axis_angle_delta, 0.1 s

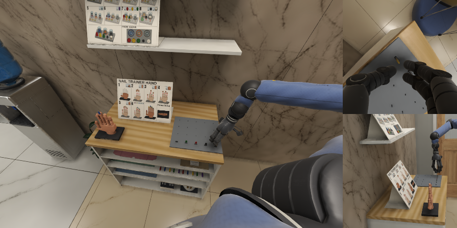R 441 -500 66, 6 21 -98, -20 96 19, 13, tips 0 -19 177, 15 17 178, -15 17 178. Head -26 43. Camera 127 -45 745, 65 -31 -69, -43 -90 0

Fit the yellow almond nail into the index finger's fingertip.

position: -0.2 -0.1 -1.2; rotation: 0.30 -0.46 0.83 1.1; gripper: 1.3; thumb: 0.0 0.0 0.0; index: 0.0 0.0 0.0; middle: 0.0 0.0 0.0
head: 0.1 0.0
